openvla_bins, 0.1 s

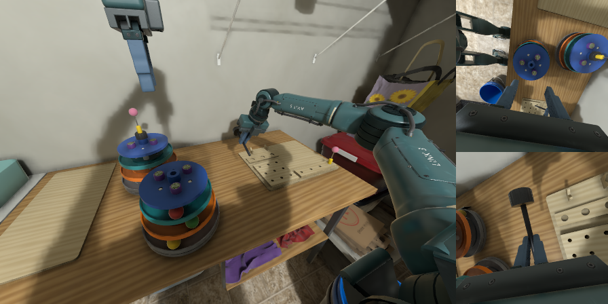R 64 -47 653, -32 62 72, 92 4 38, 8. L -151 -134 289, 0 84 54, -34 -51 79, 54. Base. Camera 463, 0 -84 -54

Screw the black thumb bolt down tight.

122 128 120 133 118 121 0 128 128 128 128 128 128 125 128 128 128
